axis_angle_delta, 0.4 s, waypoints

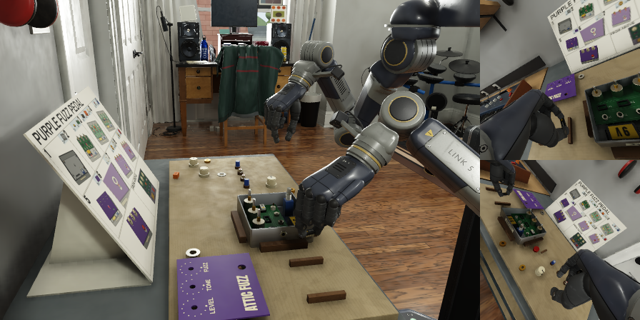R 397 -216 133, 2 1 -100, 91 42 3, 11, tips 15 28 124, 15 66 126, 6 44 74, -10 41 66, -21 39 60. L 453 154 81, 17 -6 -98, -93 -35 -14, 7, tips 15 -31 125, 16 -60 126, 7 -45 63, -10 -43 56, -22 -42 51. Base. Camera 669 680 405, -17 -93 -34, -99 17 1

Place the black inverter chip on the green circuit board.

right position: 0.0 0.0 0.0; gripper: 1.2; thumb: 0.0 0.0 0.0; index: 0.1 0.0 -0.1; middle: 0.0 0.0 0.0; ring: 0.0 -0.1 -0.1; little: 0.0 0.0 0.0
left position: 1.5 -3.1 0.2; rotation: -0.03 -0.08 1.00 24.1; gripper: 0.0; thumb: 0.1 -1.3 -0.3; index: 0.2 1.1 -0.3; middle: 0.0 0.0 0.1; ring: 0.0 0.0 0.0; little: 0.1 0.1 0.0
base: 0.0 0.0 0.0
